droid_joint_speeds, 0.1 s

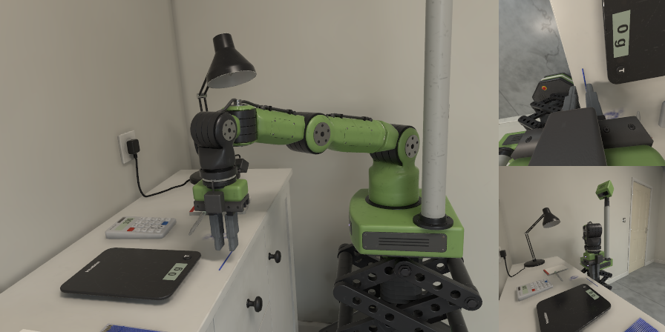R joints -51 68 1 18 -16 94 -21, 357 454 44, 0 0 -100, 100 -2 0, 18. Torso joints 54. Camera 94 1162 394, 27 -93 -26, -96 -25 -8

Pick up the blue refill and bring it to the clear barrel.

[0.00, -0.05, -0.05, 0.19, 0.14, -0.14, -0.16, 0.81, 0.000]
